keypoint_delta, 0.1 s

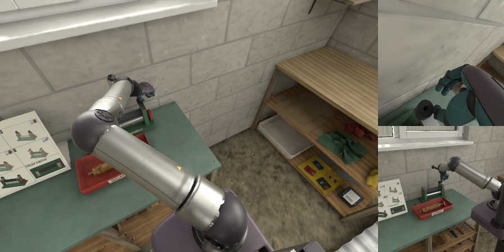R -231 642 711, -9 98 18, 51 -11 86, 24, tips 12 31 122, 23 71 125, 6 71 125, -10 40 66, -21 39 59. Base. Camera 803, 0 78 63, 100 0 0

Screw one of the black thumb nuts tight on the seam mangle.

R475502496496500491506498509t498489502i500500500m501499500r500500500l500500500 B500500500
